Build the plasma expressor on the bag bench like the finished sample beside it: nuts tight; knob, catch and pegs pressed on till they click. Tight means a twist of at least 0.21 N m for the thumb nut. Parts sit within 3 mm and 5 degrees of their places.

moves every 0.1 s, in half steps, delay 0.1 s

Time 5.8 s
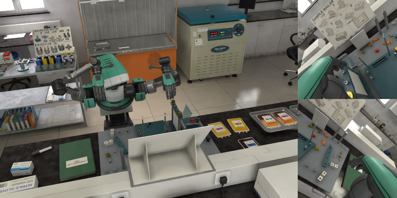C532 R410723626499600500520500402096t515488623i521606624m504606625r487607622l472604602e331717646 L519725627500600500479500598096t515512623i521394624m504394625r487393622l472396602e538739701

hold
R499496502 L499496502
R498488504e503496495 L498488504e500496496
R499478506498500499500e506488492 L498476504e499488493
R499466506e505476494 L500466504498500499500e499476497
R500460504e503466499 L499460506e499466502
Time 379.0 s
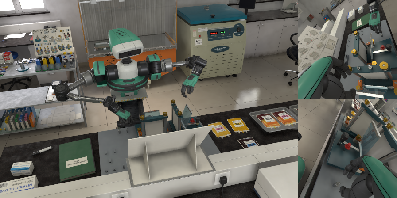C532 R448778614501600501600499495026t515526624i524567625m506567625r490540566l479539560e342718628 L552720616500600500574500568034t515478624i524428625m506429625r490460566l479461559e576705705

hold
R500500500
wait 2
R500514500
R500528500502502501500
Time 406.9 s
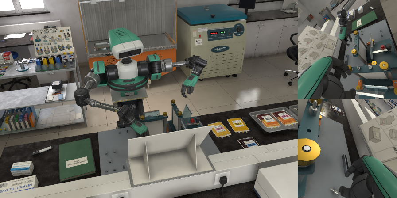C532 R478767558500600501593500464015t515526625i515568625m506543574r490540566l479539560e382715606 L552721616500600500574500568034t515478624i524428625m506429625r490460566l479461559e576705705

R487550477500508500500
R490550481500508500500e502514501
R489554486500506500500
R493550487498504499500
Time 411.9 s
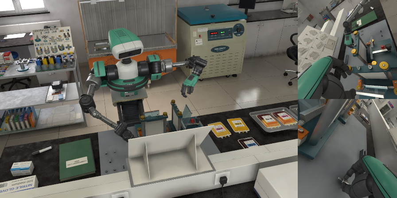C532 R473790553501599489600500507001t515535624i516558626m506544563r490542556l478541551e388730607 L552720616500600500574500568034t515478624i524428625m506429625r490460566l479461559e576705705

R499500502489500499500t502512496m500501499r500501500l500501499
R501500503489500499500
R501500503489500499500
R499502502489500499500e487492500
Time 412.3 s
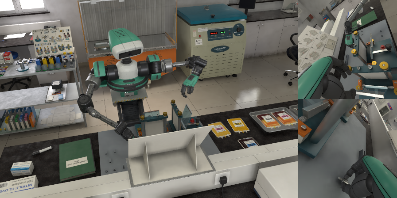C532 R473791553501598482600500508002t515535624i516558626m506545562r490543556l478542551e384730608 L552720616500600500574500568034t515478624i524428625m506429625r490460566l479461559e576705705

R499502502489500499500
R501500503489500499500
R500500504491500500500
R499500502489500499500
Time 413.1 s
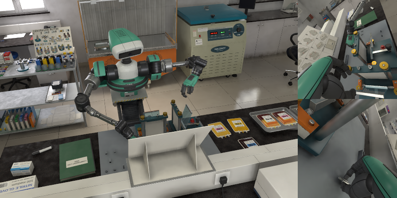C532 R473791553502595468600500507002t515535624i516558626m506545562r490543556l478542551e380728608 L552720616500600500574500568034t515478624i524428625m506429625r490460566l479461559e576705705

R501500503489500499500
R501502503489500499500
R499502502489500499500
R499500502489500499500
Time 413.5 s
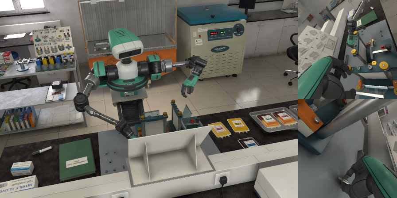C532 R473792553503592461600500507002t515535624i516558626m506545562r490543556l478542551e378728609 L552720616500600500574500568034t515478624i524428625m506429625r490460566l479461559e576705705

R499500502489500499500
R501502503489500499500
R501502503491500500500
R499502502491500500500
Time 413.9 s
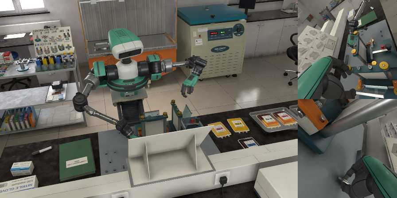C532 R474792553503589454600500507002t515535624i516558626m506545562r490543556l478542551e376728609 L552720616500600500574500568034t515478624i524428625m506429625r490460566l479461559e576705705

R499502502489500499500
R499502502489500499500
R501502503489500499500
R499502502489500499500
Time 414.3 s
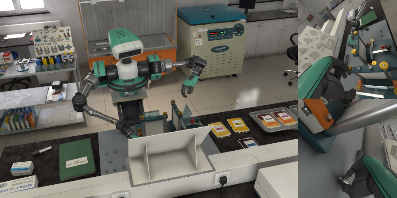C532 R474792553504585448600500507002t515535624i516558626m506545562r490543556l478542551e375729610 L552720616500600500574500568034t515478624i524428625m506429625r490460566l479461559e576705705

R501502503489500499500
R501502503489500499500
R499502502489500499500
R499504502489500499500
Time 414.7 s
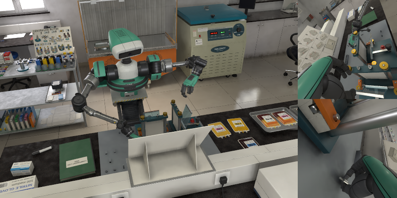C532 R474792554505581442600499507002t515535624i516558626m506545562r490543556l478542551e373730610 L552720616500600500574500568034t515478624i524428625m506429625r490460566l479461559e576705705

R499504502489500499500
R499504502489500499500
R499504502489500499500
R500504500489500499500e497508505
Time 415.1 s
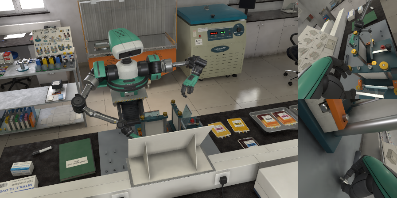C532 R474792554505577436600499507002t515535624i516558626m506545562r490543556l478542551e372733612 L552720616500600500574500568034t515478624i524428625m506429625r490460566l479461559e576705705

R500504500489500499500
R499504502489500499500
R499504502489502499500
R499504502491502500500
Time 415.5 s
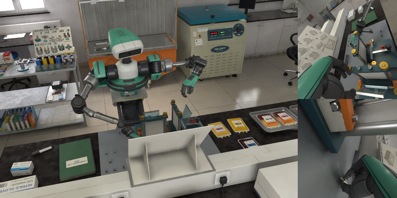C532 R474792554506572431600499507002t515535624i516558626m506545562r490543556l478542551e371735613 L552720616500600500574500568034t515478624i524428625m506429625r490460566l479461559e576705705

R499504502489500499500
R499504502489500499500t503511497i502489496
R499504502489500499500
R499504502488500501500
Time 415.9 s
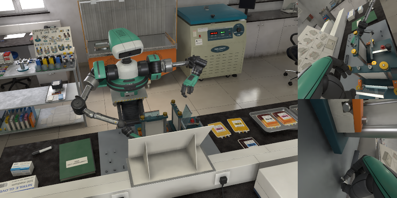C532 R474792554506567426600499507002t515535624i516558626m506545562r490543556l478542551e370739615 L552720616500600500574500568034t515478624i524428625m506429625r490460566l479461559e576705705

R501504503488500501500
R501504503489500499500
R499504502489500499500t503512496
R499504502489500499500
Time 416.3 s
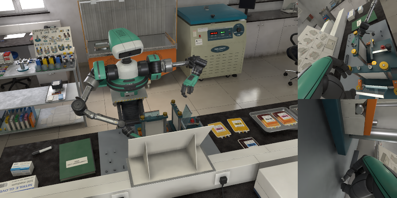C532 R474793554507561421600499507002t515535624i516558626m506545562r490543556l478542551e370742617 L552720616500600500574500568034t515478624i524428625m506429625r490460566l479461559e576705705

R499504502491500500500
R499504502491500500500
R499506502489500499500
R502506501489502499500t503509497i501492497
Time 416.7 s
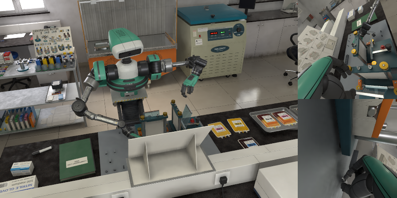C532 R474793554507555417600499507002t515535624i516558626m506545562r490543556l478542551e369745619 L552720616500600500574500568034t515478624i524428625m506429625r490460566l479461559e576705705

Rt501503499i500497499
Rt500499500i500501500
R500502500
Rt501498500i500502500
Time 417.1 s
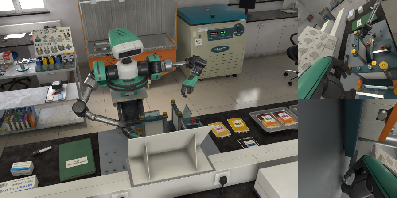C532 R474793554506552415600499507004t514533624i516560626m506545562r490543556l478542551e370748620 L552720616500600500574500568034t515478624i524428625m506429625r490460566l479461559e576705705

Rt501498500i500502500
Rt501495500i499506500m500500502r500499501l500499501
Rt500497500i499504500r500497503
Rt500498500m500499507r500498506l501498505
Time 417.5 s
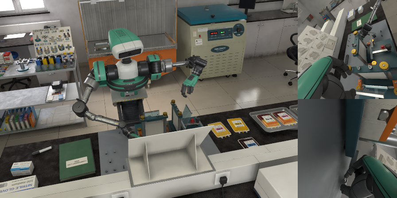C532 R474793554506552415600499507009t515530624i515564626m506545563r490542557l478541551e370748620 L552720616500600500574500568034t515478624i524428625m506429625r490460566l479461559e576705705

Rm500497506r500499504l501499504
Rm500499507r500500503l501499506
Rm500500505r500500502
Rr500500502l500499504
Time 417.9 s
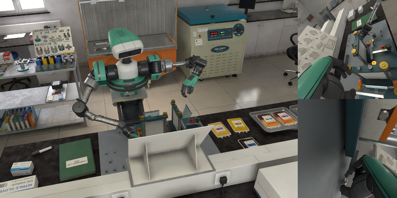C532 R474793554506552415600499507010t515529624i515565626m507543571r490540562l479540557e370748620 L552720616500600500574500568034t515478624i524428625m506429625r490460566l479461559e576705705

Rm500500502r500500502l500500502
Rm500500502r500500502l500500501
Rr500500502
R498498499504498500500r500500502
R500498496515498501500
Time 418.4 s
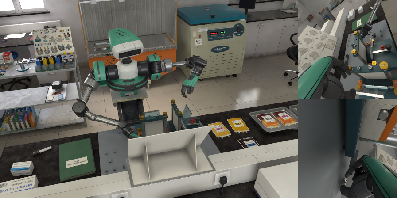C532 R474793554506552415600499507010t515529624i515565626m507543574r490540565l478539559e370748620 L552720616500600500574500568034t515478624i524428625m506429625r490460566l479461559e576705705

R499498493523498503500
R500498491528496503500
R499498493523498503500
R498498495517498502500
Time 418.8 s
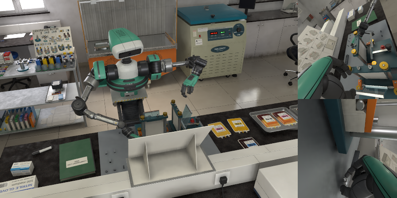C532 R474793553507565424600499509010t514529624i515565626m507543574r490540566l478539559e370741616 L552720616500600500574500568034t515478624i524428625m506429625r490460566l479461559e576705705

R499500497t501504500i501493499
R498500499504500500500i501493500
Rt501504500
Rt500504500i501493500
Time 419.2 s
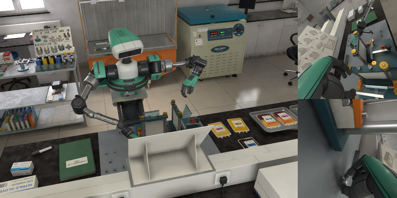C532 R474793553507569428600499509006t515532624i515561626m507543574r490540566l478539559e371737614 L552720616500600500574500568034t515478624i524428625m506429625r490460566l479461559e576705705

Rt500504500i501492499
Rt500504500i501491499
Rt500502499i501493498
Rt501507498i502489496m500500498r500500498l501500499
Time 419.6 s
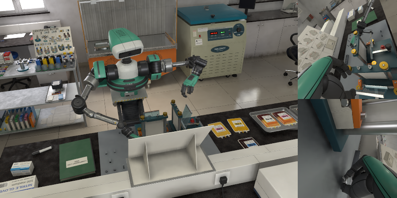C532 R474793553507569428600499509002t515534625i515559627m507543574r490540566l478539559e371737614 L552720616500600500574500568034t515478624i524428625m506429625r490460566l479461559e576705705

Rt501511496i502485494m500500497r500500497l501500497
Rt501512496m500500497
R498494499t501512496i502486495m500500497r500500497
R498480499m500500497r500500497l501500498
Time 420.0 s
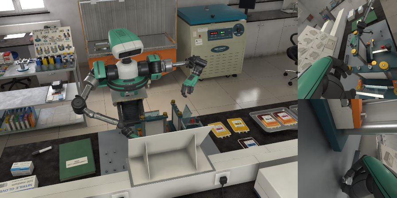C532 R474793553507569428600499509001t515534624i516558626m507543572r490540563l479539557e371737614 L552720616500600500574500568034t515478624i524428625m506429625r490460566l479461559e576705705

R501456503504498500500t501510497i502488496m500500497l501500498
R507436508513498500500t501506499i502492498m500500497r500500497l500500498
R512418515528498503500i501492498m500500497l500500498
R520406526542498506500t501507498r500501498l500501499
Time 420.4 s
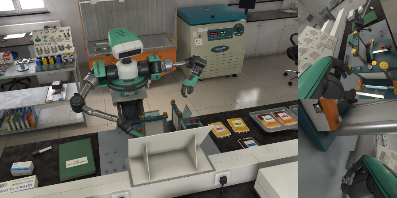C532 R474784554507573432600499509002t515533624i516557626m507543568r490540560l479540554e370731612 L552720616500600500574500568034t515478624i524428625m506429625r490460566l479461559e576705705

R525396533554496508500t501509497i501491497m500501498l500501499
R532396539563496508500t501511497i502490497m500501498l500501499
R534400543571494507500t501511497i502488496m500501498r500501498l500501498e560452479
R536408544572494508500t501513496m500501498e575464482
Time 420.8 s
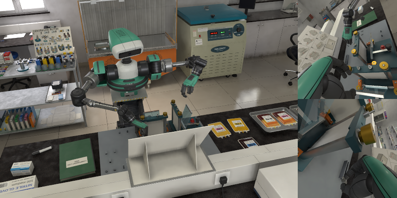C532 R479765562504593464599500511002t515534624i516557626m507544565r490541559l479541553e375717607 L552720616500600500574500568034t515478624i524428625m506429625r490460566l479461559e576705705

R534414543571494510500i502487495
R533418544571494510500m500500498r499501499
R530424547573494511500
R527428548570494512500t502512496r499501499
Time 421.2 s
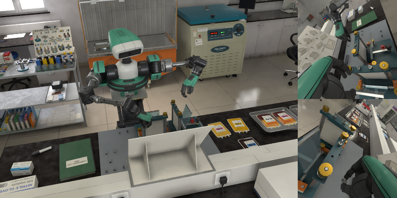C532 R485749572498599512599500515002t515534624i516557626m507545563r490542557l478541551e391711604 L552720616500600500574500568034t515478624i524428625m506429625r490460566l479461559e576705705

R524440549568494513500
R517456549561494513500
R511478544553496512500
R508498531543496509500t501510497i501489496r500501499
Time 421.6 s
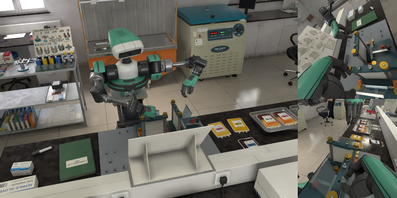C532 R490737583489584553598500520002t515534624i516557626m507545563r490542556l478541551e410709606 L552721616500600500574500568034t515478624i524428625m506429625r490460566l479461559e576705705

R507518517530498507500t501507498i501493498r500501500
R505528507516498504500t501506499i501494499m500500502r500500501l500500501
R502526501505500503500t501507498i501494498m500499503r500500502
Ri501493498r500499502l501499502
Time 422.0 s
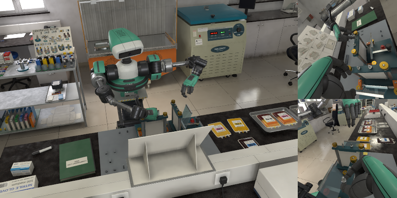C532 R491740587485573567598500521003t515534624i516558627m507545563r490542557l478541552e420712609 L552721616500600500574500568034t515478624i524428625m506429625r490460566l479461559e576705705

Rm500500502
hold
hold
R500504500499500497500
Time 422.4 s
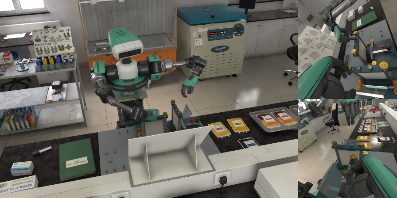C532 R491741587485572567598501521002t515534624i516558626m507544566r490542558l479540553e420713609 L552720616500600500574500568034t515478624i524428625m506429625r490460566l479461559e576705705

R500508500496500495500
R500510500
R500506500
R501508498
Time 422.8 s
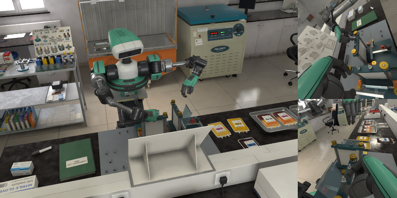C532 R491743587487574566598499521002t515534624i516558626m507544566r490542559l479540553e419714608 L552720616500600500574500568034t515478624i524428625m506429625r490460566l479461559e576705705

R500508500
R500508500
R500508500i501491497m500500501r500500501
Rt500507498i502490497m499500500
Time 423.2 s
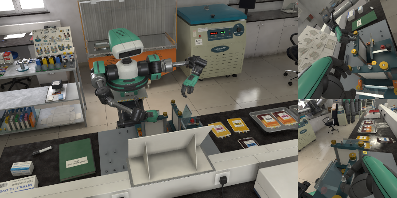C532 R491744586487574566598499521002t516534624i516558626m507544566r490542559l479540553e419714608 L552720616500600500574500568034t515478624i524428625m506429625r490460566l479461559e576705705

Rt499508498i502489497m500500499r500501499l500501499
Rt499510497i502489496m500500498r500501498
Rt499511497i502488496m500500497l500501498
Rt499513496i502487495r500501498
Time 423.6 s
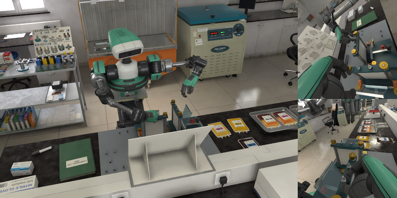C532 R491744586487574566598499521002t517534624i516557626m507545565r490542558l478541553e419714609 L552720616500600500574500568034t515478624i524428625m506429625r490460566l479461559e576705705

R497502501t499512497
R497498501
R500496500
R500492500
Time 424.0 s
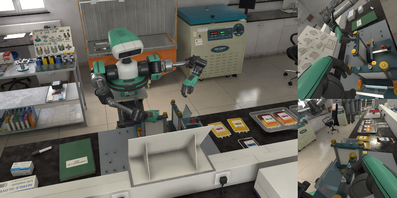C532 R491744586487574566598499521002t516534625i516557626m506545563r490543556l478542551e419715608 L552721616500600500574500568034t515478624i524428625m506429625r490460566l479461559e576705705

Rt501509497i501491497
Rt500506498i500494498
R500498500t501507498m500500502r500499501l501500501
Rr500499502l501499502
